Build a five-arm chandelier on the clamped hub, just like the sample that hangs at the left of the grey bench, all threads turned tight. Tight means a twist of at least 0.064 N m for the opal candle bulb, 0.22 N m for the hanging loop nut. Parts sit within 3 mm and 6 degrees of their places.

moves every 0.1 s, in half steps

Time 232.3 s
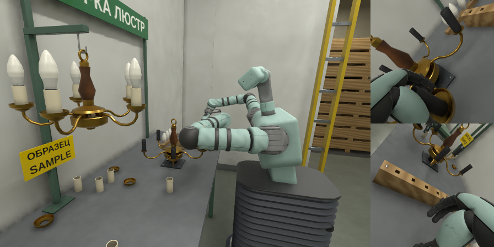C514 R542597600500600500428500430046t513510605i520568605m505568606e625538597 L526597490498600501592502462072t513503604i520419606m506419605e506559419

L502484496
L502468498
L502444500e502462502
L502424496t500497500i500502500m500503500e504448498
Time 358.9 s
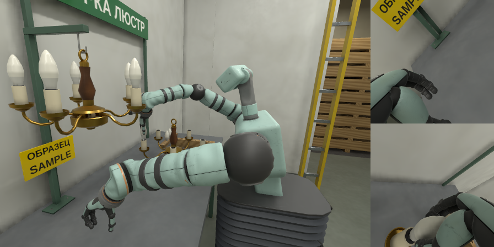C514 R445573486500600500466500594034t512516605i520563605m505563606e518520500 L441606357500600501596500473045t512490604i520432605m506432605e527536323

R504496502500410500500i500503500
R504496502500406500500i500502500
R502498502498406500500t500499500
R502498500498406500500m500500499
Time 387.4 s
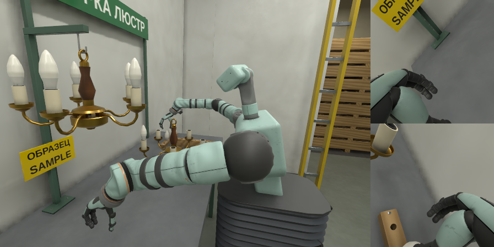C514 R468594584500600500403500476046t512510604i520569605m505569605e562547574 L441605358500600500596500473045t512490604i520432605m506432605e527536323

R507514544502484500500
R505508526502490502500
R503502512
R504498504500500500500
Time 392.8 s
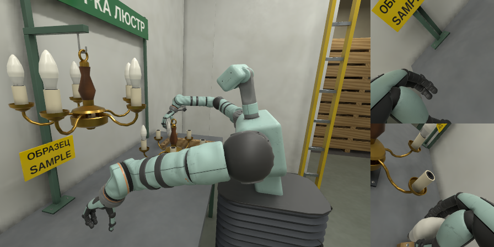C514 R473585559500600501419501442029t512517604i520558605m505558605e563544574 L441605358500600500596500473045t512490604i520432605m506432605e527536323

R504456403500474500500
R500458403500472498500t502511498
R498458402498472498500
R498462400498474500500t501510498i500495499m500496499
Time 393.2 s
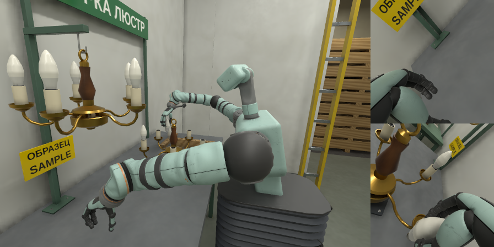C514 R472577538500600502432501426029t513517605i520558605m505558605e558542572 L441606358500600500596500473045t512490604i520432605m506432605e527536323

R496464402500474500500
R496462402500472500500e447484471
R494462402500472500500e448482467
R494462402498474500500
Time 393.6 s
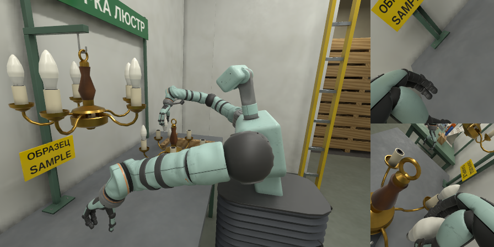C514 R470569516500600502449502414029t513517604i521558606m505558606e547538566 L441606358500600500596500473045t512490604i520432605m506432605e527536323

R498460404498474500500
R502462405500474500500
R506462405500474500500
R514464404500474500500
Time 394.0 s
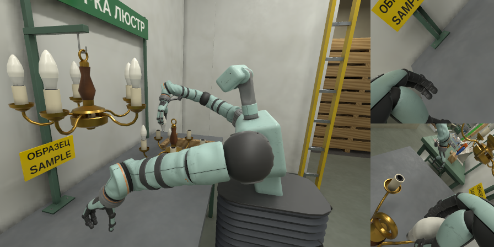C514 R471561494500600503467502406029t513517604i521558606m505558606e536535557 L441606358500600500596500473045t512490604i520432605m506432605e527536323

R524470403498474502500e463480456
R532482406498474502500
R543496409500474500500
R547514415500474500500
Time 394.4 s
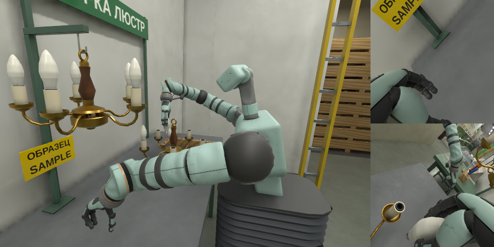C514 R478559473499600503487503401029t513517604i521558606m505558606e529531548 L441606357500600500596500473045t512490604i520432605m506432605e527536323

R548526421498474500500
R541528435498478500500
R533526450500482500500
R525520467500488500500
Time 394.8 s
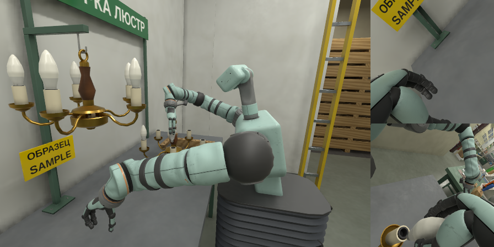C514 R486566460498600503502503400029t513517604i521558606m505558606e524534542 L441606358500600500596500473045t512490604i520432605m506432605e527536323

R516512482498494500500
R509504493498496500500
hold
hold
hold
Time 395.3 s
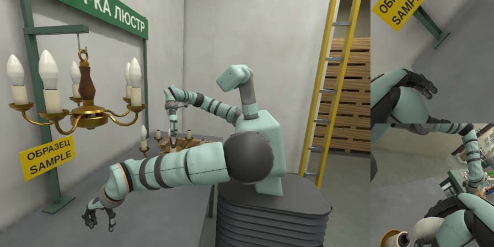C514 R487567458498600502505502400029t513517604i521558606m505558606e522535541 L441606358500600500596500473045t512490604i520432605m506432605e527536323

hold
R504498504
hold
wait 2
R500502502
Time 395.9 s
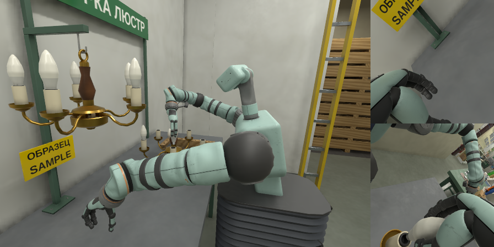C514 R487567458498600502505502400029t513517604i521558606m505558606e523536541 L441606358500600500596500473045t512490604i520432605m506432605e527536323

R500506502500500502500
R502510502
R502514502
R502518502
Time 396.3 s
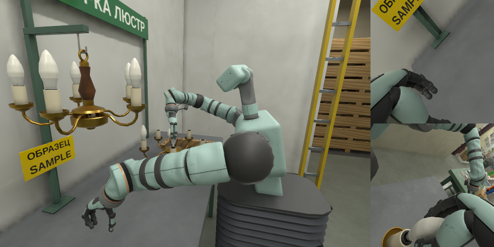C514 R487570458498600502505502400029t513517604i521558606m505558606e522537542 L441606358500600500596500473045t512490604i520432605m506432605e527536323

R502518502
R504510502
hold
hold
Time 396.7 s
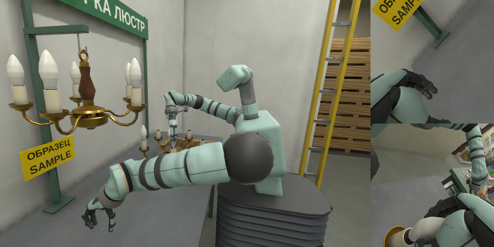C514 R487573458498600502505502400029t513517604i521558606m505558606e522539542 L441606357500600500596500473045t512490604i520432605m506432605e527536323

R502498502498510500500
R502498504498520498500e509486507
R502498504498526498500t501511498i498494498m500495498
R502498504498532498500m500494498
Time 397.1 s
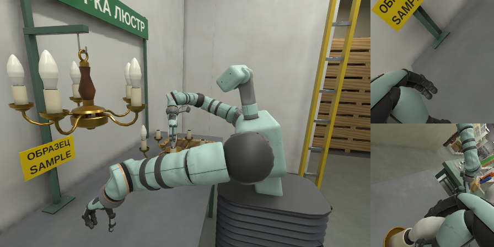C514 R487573458499600501489501401029t512517604i520559605m505559606e524536544 L441606357500600500596500473045t512490604i520432605m506432605e527536323

R504498504498534498500t502511498
R504498504498540498500t502514497i499492498m499492498
R502498504500566500500t503517496i499490498m499491497
R502498502500592500500t503518496
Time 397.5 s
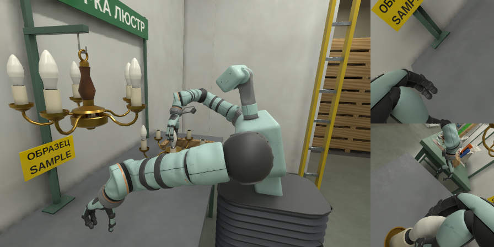C514 R487573459501600501448501414028t513518604i520559605m505558605e528529545 L441606358500600500596500473045t512490604i520432605m506432605e527536323

R504498502498602500500t502517496m500491497
R504498502498604500500t501516496
R504498502500606502500t501515497m500492498
R504498500502608502500t501514497i499491498
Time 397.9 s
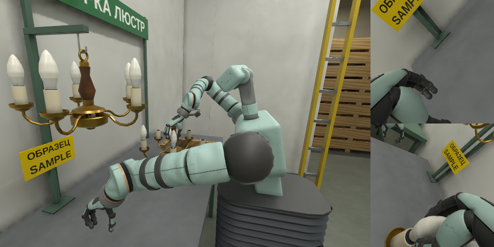C514 R487573459501600500403501476028t513518604i520559605m505558606e534509535 L441606358500600500596500473045t512490604i520432605m506432605e527536323

R504496500502606502500m500493498
R504496502502606502500t501510498i499494498m500495498
R502498502500606502500t501503500i499498500m500498500e510464380
R502496500502600502500t501500500i500501500m500501500
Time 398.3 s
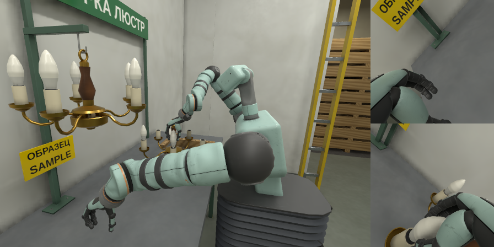C514 R487573459500600499415501553029t512517604i520559605m505559606e538496510 L441606357500600500596500473045t512490604i520432605m506432605e527536323

R504496502502562500500t501499500i500501500m500501500
R504496500502514502500t501499500i500502500m500502500
R502498502500462500500t500498500i500502500m500502500
R502498504500424500500t500495500i500506500m500506499
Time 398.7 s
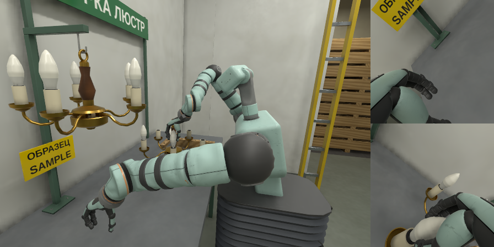C514 R487573458501600500413501550034t513515604i520562606m505562606e538495505 L441606357500600501596500473045t512490604i520432605m506432605e527536323

R504498504500406500500t500496500m500506499
R504498502500402500500t500498500m501504499
R502498502498402500500
R502498502498404500500
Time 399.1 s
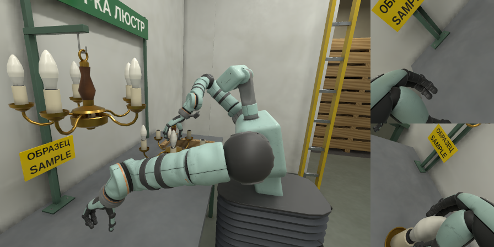C514 R487573459501600500402501479042t512512604i520567606m505567605e534507529 L441606358500600500596500473045t512490604i520432605m506432605e527536323

R502498502498404500500
R502496502500402500500
R500498502500402500500
R500498502498404498500
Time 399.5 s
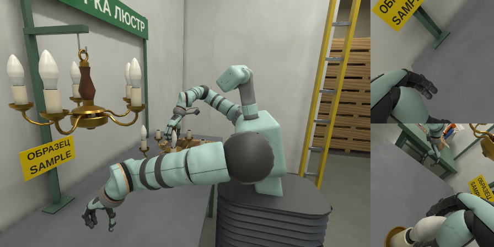C514 R487573459500600502441501419042t513512604i520567606m506567605e530524544 L441605358500600500596500473045t512490604i520432605m506432605e527536323

R500498502498404498500
R502498500498402498500t500504500i500497500m500498500
R504498500498402498500t500506500i500495500m500495500
R504498500498408498500i500495500
